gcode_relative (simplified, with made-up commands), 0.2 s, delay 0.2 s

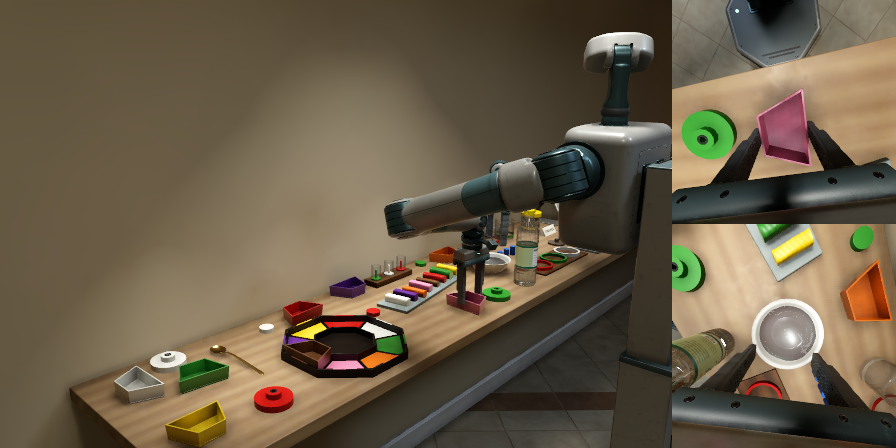R 597 -416 122, 0 0 -100, 86 -51 0, 94. L 466 -46 34, 0 0 -100, 7 100 0, 76. Base. Camera -525 1536 764, 69 -68 -26, -71 -71 -1

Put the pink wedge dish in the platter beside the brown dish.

T1 G91 G1 X0.1 Y-0.4 Z-0.2
T2 G91 G1 X0.3 Y26.8 Z35.0 A0.1 B0.0 C1.8 S71.9
